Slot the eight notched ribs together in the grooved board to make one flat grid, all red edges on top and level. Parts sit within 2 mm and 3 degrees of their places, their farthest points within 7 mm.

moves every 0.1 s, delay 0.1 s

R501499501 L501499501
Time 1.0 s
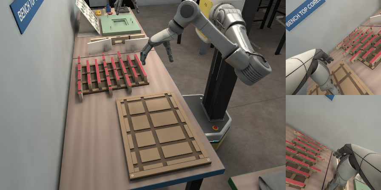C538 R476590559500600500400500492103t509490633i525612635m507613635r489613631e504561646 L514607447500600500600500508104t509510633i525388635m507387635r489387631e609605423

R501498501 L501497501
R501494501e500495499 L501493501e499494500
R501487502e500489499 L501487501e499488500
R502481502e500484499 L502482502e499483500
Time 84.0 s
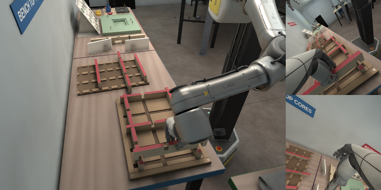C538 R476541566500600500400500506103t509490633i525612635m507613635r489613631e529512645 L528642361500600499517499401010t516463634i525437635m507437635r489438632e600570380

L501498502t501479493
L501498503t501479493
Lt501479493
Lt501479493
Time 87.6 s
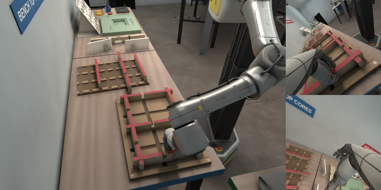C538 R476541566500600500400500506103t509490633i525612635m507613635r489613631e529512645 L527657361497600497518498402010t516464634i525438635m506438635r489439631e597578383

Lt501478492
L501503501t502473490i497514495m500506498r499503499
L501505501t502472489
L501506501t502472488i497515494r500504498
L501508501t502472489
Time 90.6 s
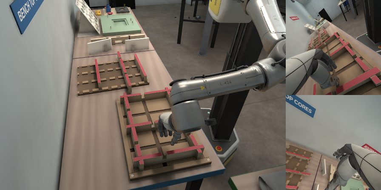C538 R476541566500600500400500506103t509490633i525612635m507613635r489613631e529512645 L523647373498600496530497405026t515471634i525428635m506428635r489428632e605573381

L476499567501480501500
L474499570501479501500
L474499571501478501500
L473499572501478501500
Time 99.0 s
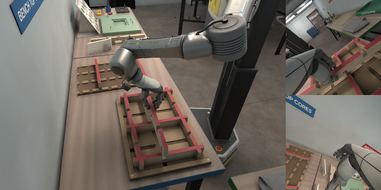C538 R476541566500600500400500506103t509490633i525612635m507613635r489613631e529512645 L507639405501600499401500485010t516463634i525437636m506437635r489438631e559557386

L501502501t501477491
Lt500477491
Lt500477492
Lt500477492
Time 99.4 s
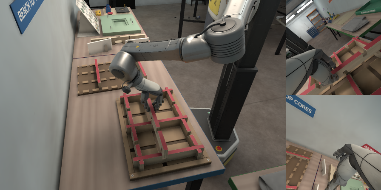C538 R476541566500600500400500506103t509490633i525612635m507613635r489613631e529512645 L507642405501600498401500485010t516463634i525437636m506437635r489438631e558558387

Lt500477492
Lt500477491
Lt500477491
Lt500477491
Lt500477491i497515494
L502498502t500477491
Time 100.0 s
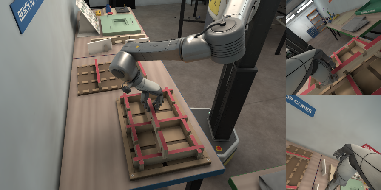C538 R476541566500600500400500506103t509490633i525612635m507613635r489613631e529512645 L507642405501600498401500485010t516463634i525437636m506437635r489438631e558558386

Lt500477492
Lt500477492
Lt500477492
Lt500477491
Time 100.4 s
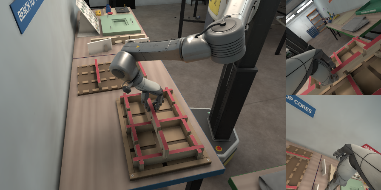C538 R476541566500600500400500506103t509490633i525612635m507613635r489613631e529512645 L507642405501600498401500485010t516463634i524437636m506437635r489438631e559558386

Lt500477491
L501498502499500501500t500477491
L501499502t500477491
L501502502499500501500t500477492
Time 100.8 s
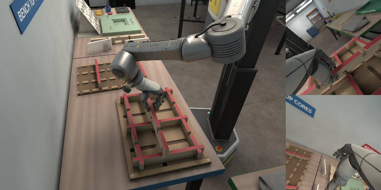C538 R476541566500600500400500506103t509490633i525612635m507613635r489613631e529512645 L507642405500600498401499485010t516463634i524437636m506437635r489438631e559558386

L501506502500499501500t499477492
L501509501t499477492
L501510501500500501500t499477491
L501511502t499477491
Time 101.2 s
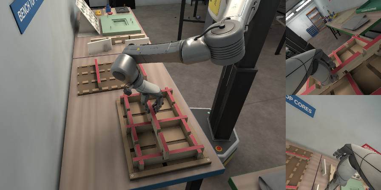C538 R476541566500600500400500506103t509490633i525612635m507613635r489613631e529512645 L507645405499600498401499484010t516463634i524437636m506437635r489438631e559560387

L502511501t499477491r500503499
L501508500t499477491i498514495
L500505500t499477491
L499502501t499477491
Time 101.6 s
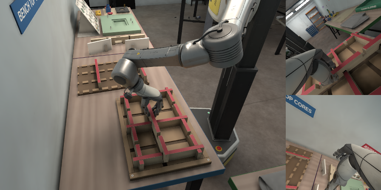C538 R476541566500600500400500506103t509490633i525612635m507613635r489613631e529512645 L507650405499600498401498484010t516463634i524437636m506437635r489439631e558563388

L499501501t499477492i498515494
L500501502t499478492
L502501502t498478492
L503501502t499477491
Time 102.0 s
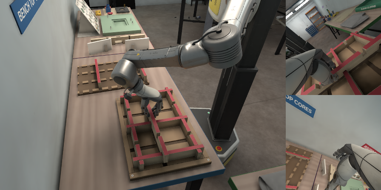C538 R476541566500600500400500506103t509490633i525612635m507613635r489613631e529512645 L507651406499600497401498484010t516463634i524437636m506437635r489438631e558564388

L504501501t498477491
L503501500t498477491
L502502499t498476491
L500503500t498476491
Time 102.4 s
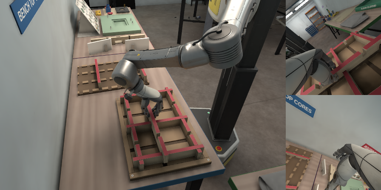C538 R476541566500600500400500506103t509490633i525612635m507613635r489613631e529512645 L507651405498600497401498484009t516464634i524438635m506438635r489439631e558564388

L499504501t498476491
L500506501t498477491
L501508502t498477492
L502512501t498477492
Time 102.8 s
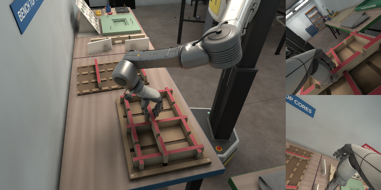C538 R476541566500600500400500506103t509490633i525612635m507613635r489613631e529512645 L507652405498600497401498484009t516463634i524438635m506438635r489439631e558564389

L502514500t498477491i499514495
L501513501t498477491
L501511501t498477491
Lt497477491
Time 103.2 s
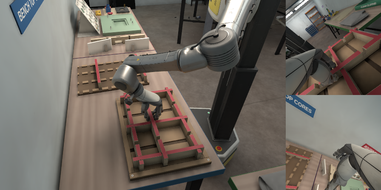C538 R476541566500600500400500506103t509490633i525612635m507613635r489613631e529512645 L507657405498600497401498484009t516463634i525437636m506437635r489438631e557567390

L501503501t497477491
Lt497477491
Lt497477491
L501502501t498483494i498511496m500504498
Lt499494499i499504499m500501500r500501500
L501501501t500501500i500499500m500499500r500499500
L501500501
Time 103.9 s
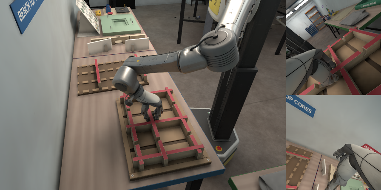C538 R476541566500600500400500506103t509490633i525612635m507613635r489613631e529512645 L507658405498600497401498484011t516464634i525437636m507437635r489438631e557568390

L501498501i500499500m500499500r500499500
L501491501t500500499i500499500m500499500r500499500
L501483501t500502500i500497500m500497500r500497500
L501479501t499507500i500492499m500493500r500491500
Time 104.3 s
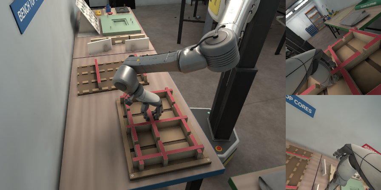C538 R476541566500600500400500506103t509490633i525612635m507613635r489613631e529512645 L507656405498600498401498484014t516466634i526435636m507435635r489437631e558567390

L502478501t499506500
L501479502500499500500t500503500i499496499r500494500
L500481505500497500500i499499500m500498500
L500487511500492499500
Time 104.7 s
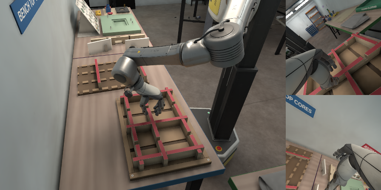C538 R476541566500600500400500506103t509490633i525612635m507613635r489613631e529512645 L507647406498600497402498483027t515471634i525428635m507429635r489428631e559562387

L499493518500487499500
L497497528500480500500
L496498537501473500500e496504503
L496499546501466500500
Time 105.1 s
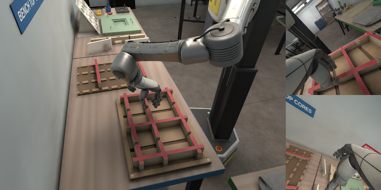C538 R476541566500600500400500506103t509490633i525612635m507613635r489613631e529512645 L506645415499600497408498460027t515471634i525428635m507428635r489427631e558562387

L495499552501461500500
L495499556501458501500
L494499558501457501500
L494499558502457501500
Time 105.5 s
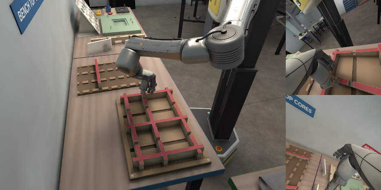C538 R476541566500600500400500506103t509490633i525612635m507613635r489613631e529512645 L503645437501600496445498416027t515471634i525428635m507428635r489427631e560564387

L494499558502456501500
L494500558501456501500
L494500558501457502500
L495499559501457502500
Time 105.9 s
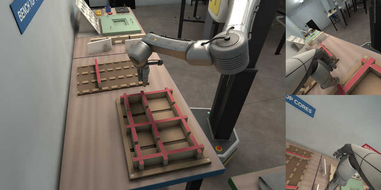C538 R476541566500600500400500506103t509490633i525612635m507613635r489613631e529512645 L501645458503600497499497400027t515471634i525428635m507428635r489427631e564568387

L496498561502457502500
L495498562501457503500
L494499560500457503500e509586559
L493499560500456503500
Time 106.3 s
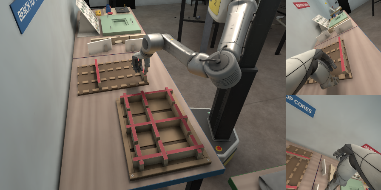C538 R476541566500600500400500506103t509490633i525612635m507613635r489613631e529512645 L498645486503600499565498424027t515471634i525428635m507428635r489427631e567589396

L493499559500456503500
L494500557499457502500
L495502554499460501500
L496503548499465502500
